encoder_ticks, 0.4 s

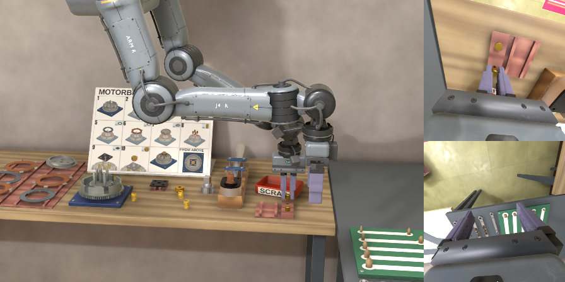R joints 12 0 0 83 0 -96 0, 505 -243 217, 0 0 -100, 0 100 0, 94. L joints 11 -1 -13 58 -5 -68 108, 450 158 48, 0 0 -100, -100 1 0, 14. Torso joints 752. Base. Camera 425 -1711 775, -10 95 -29, 99 11 0
2188,2047,2043,2998,2051,958,2050,94,2173,2041,1895,2704,1987,1272,3275,14,752,0,0,2048

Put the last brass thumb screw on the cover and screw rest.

2188,2047,2043,2998,2051,958,2050,94,2182,2038,1893,2670,1991,1297,3272,0,752,0,0,2048
